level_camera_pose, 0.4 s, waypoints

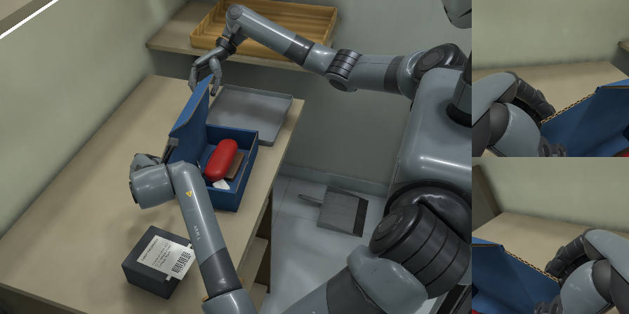R -115 713 1035, 2 68 -73, -100 6 3, 21, tips 17 28 123, 25 65 125, 6 65 125, -14 65 121. L -196 713 731, 38 68 62, 88 -6 -48, 19, tips 17 -29 124, 25 -64 125, 6 -65 125, -14 -65 121. Base. Camera 880, -3 68 73, 100 4 0
R471678509502568427400506503021t500500500i500500500m500500500r500500500 L451678433538568562588494452019t500500500i500500500m500500500r500500500 B500500500

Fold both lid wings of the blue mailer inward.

R471678509502568427400506503010t500504501i500492500m500491500r500492500 L451678433538568562588494452005t500493500i499510500m500508500r500509500
